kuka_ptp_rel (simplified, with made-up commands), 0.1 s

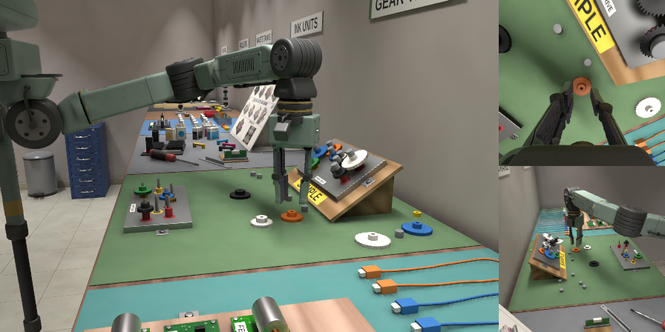R joints -8 105 88 76 76 95 57, 740 -304 875, 0 0 -100, 82 -58 0, 30. Torso joints 568. Base. Camera 505 -1003 1102, 21 95 -23, 98 -21 0

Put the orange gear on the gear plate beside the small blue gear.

PTP_REL {A1 0.05, A2 -0.59, A3 0.44, A4 0.24, A5 0.46, A6 -0.60, A7 -0.15}
GRIP(24.6)
